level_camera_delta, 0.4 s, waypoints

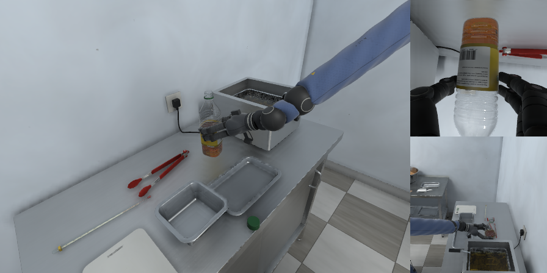R -4 424 719, -72 40 57, -62 0 -78, 77, tips 0 -51 177, 15 49 178, -15 49 178. Camera 551, -4 54 84, 100 8 0

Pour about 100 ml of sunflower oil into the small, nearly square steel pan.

R500500500500500500480t500522497i500481498m500481498
